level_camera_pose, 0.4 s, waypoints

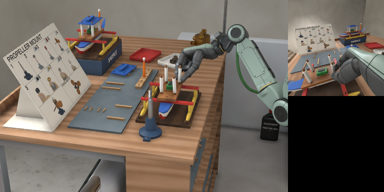R 138 693 1657, -49 75 -46, -72 -4 70, 0, tips 20 44 149, 22 69 150, 8 54 76, -13 51 68. Base. Camera 804, 0 42 91, 100 1 0
R534673664451575454428496570000t500500500i500500500m500500500r500500500 B500500500

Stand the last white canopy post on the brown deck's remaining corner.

R534673664452575454428496569001t501513496i502488496m500499500r500499500
